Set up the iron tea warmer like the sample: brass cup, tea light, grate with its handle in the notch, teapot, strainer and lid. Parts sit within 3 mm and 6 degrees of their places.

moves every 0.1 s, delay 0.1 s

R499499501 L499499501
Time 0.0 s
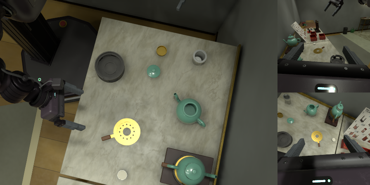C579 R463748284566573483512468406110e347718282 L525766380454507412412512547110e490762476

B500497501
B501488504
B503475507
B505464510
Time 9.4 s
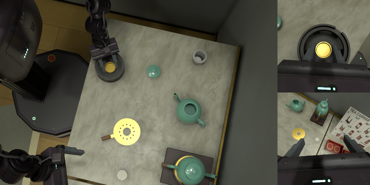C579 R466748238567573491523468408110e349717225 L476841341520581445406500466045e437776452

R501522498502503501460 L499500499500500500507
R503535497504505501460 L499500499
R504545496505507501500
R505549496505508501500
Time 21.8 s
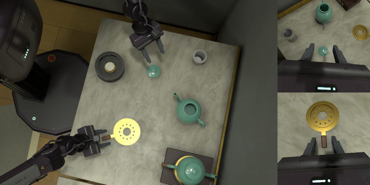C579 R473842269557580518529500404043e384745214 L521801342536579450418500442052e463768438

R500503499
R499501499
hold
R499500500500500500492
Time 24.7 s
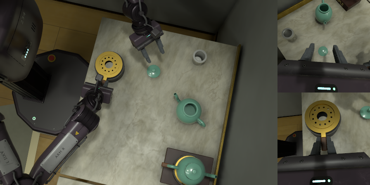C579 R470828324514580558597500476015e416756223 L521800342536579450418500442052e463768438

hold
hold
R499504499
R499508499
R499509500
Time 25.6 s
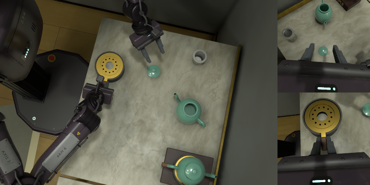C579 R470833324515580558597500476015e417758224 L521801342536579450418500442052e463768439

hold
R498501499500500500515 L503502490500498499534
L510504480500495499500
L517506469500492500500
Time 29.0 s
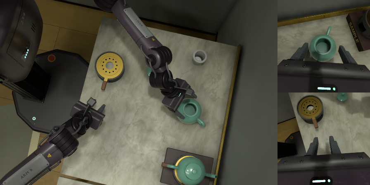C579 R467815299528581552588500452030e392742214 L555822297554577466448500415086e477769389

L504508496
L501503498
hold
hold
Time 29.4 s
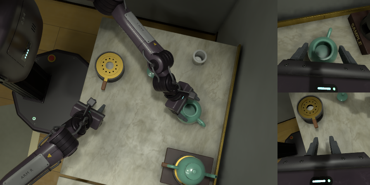C579 R467815299528581552588500452030e392742214 L558826295555576466448500415079e477768385

L498500500500501500480
hold
L498498500
L496490501501501500500
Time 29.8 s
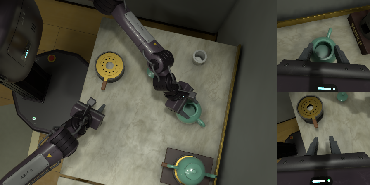C579 R467815299528581552588500452030e392742214 L558826295555576466447500415059e477768385

L491481503500503500490
L478474510499508500500e500505523
L465475518500513500500
L458479523500515499500
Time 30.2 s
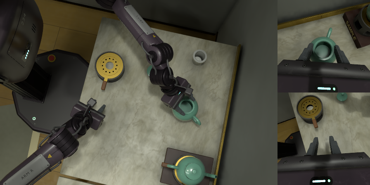C579 R467815299528581552588500452030e392742214 L551818298551577461440500420059e477769391

L455483523500515500500
L454486523500515500500
R499500498 L454487523500515500500
L454489523500515500500
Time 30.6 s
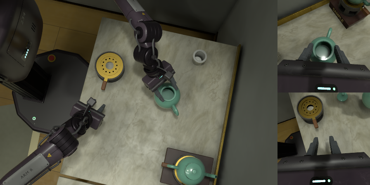C579 R467815300528581552588500452030e392742214 L534811308543577452425501434059e474772410

L453490524500516500500e487501534
L453491524500516500500
L453492524500515500500
L452493525500515500500
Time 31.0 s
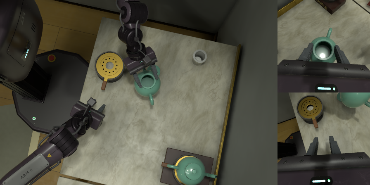C579 R467815299528581552588500452030e392742214 L512807320529577443410501456059e468772426

L452494525500515500500
L453495525500515500500
L452498525500516500500
L453501524499516500500
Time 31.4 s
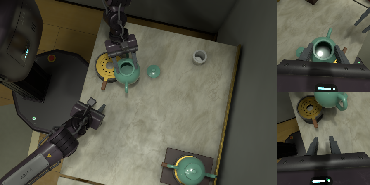C579 R467815299528581552588500452030e392742214 L492805332515577438403501477059e460768442

L456504523499514500500
L468508517500511500500
L482511508500507501500
L492507502500503501500
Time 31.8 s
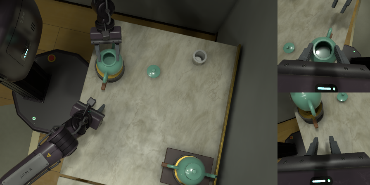C579 R467815300529581552588500452030e392742214 L476807341504577436400501495059e450762455

L497502500500501500500
hold
hold
L499503500
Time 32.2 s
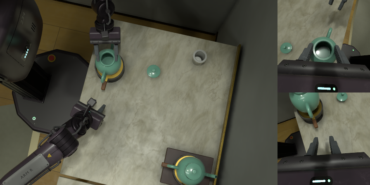C579 R467815299528581552588500452030e392742214 L475809341501576436400500498059e449762456

L499507500
L499507499
L499505499
L499503499
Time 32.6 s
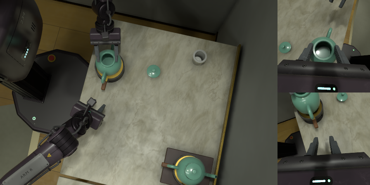C579 R467815299528581552588500452030e392742214 L475812342501576436400500498059e448762456

L499502500
L498501500
hold
hold
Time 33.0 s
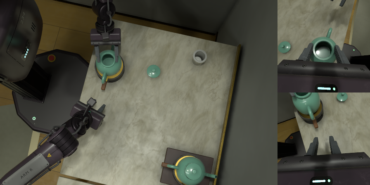C579 R467815299528581552588500452030e392742214 L475813342501576435400500498059e447762456

hold
L499500499500500500515
hold
hold
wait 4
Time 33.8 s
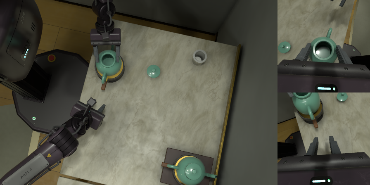C579 R467815299528581552588500452030e392742214 L475813342501576435400500498074e447763456

hold
L500494500500499500510
L502484501500498500500
L515480503500494499500
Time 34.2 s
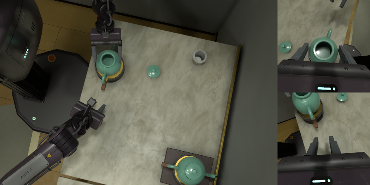C579 R467815299528581552588500452030e392742214 L475812342502576435400500497084e448762456

L535484507501488499500
L549490510501485500500
L553495511500484500500
L554499512500484500500
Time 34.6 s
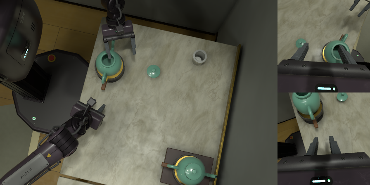C579 R467815299528581552588500452030e392742214 L492805345514577437402500479084e450760455

L554502511501484500500
L554504510501484500500
L554505510500483500500
L553507510500483500500
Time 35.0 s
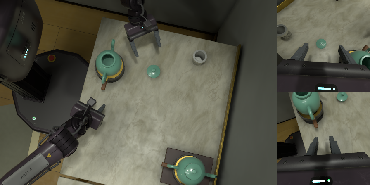C579 R467815299528581552588500452030e392742214 L517806351528577443411500455084e454761451

L552509510501484499500
L553511508501484499500
L553513507501483500500
L551516505501484500500
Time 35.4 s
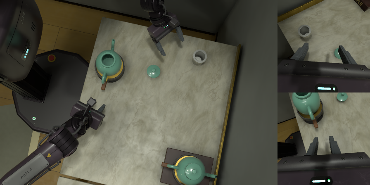C579 R467815299528581552588500452030e392742214 L542811355541578452425500434084e461765444

L548519502500484499500
L539520500500486499500
L525518497501490499500
L512511496501494499500
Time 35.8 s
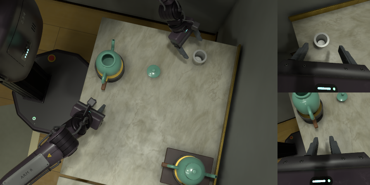C579 R467815299528581552588500452030e392742214 L560819356550578462439500421084e468768433

L503504498
hold
hold
hold
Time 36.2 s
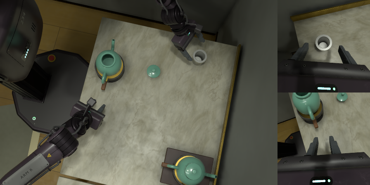C579 R467815299528581552588500452030e392742214 L564822355552578465444500417084e469768429

L504508495500500500500
L509515492
L510517490
L510516491500500500472
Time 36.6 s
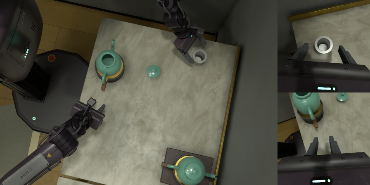C579 R467815299528581552588500452030e392742214 L566825354552578465444500417084e470769426

L506511494
L502505497
L500501499
hold
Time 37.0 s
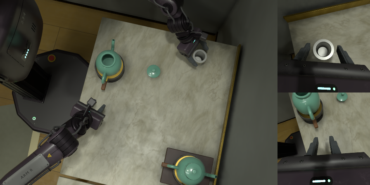C579 R467815299528581552588500452030e392742214 L570831351552578465443500418075e472770421

hold
L498499499500500500494
hold
L498498500
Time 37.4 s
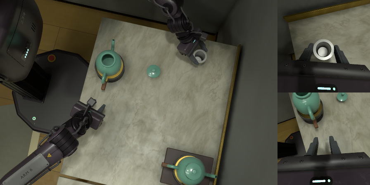C579 R467815299528581552588500452030e392742214 L570831351552578465443500418057e472770421

L495489500500502500500
L490479499500504500500
L477472496500510500500e497497511
L462470494500515500500
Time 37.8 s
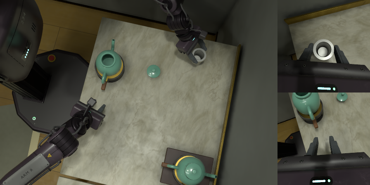C579 R467815299528581552588500452030e392742214 L567825351550578462439500420057e472769423

L453472493500517500500
L450474494500517500500
L449476493500518500500
L448478493500518501500
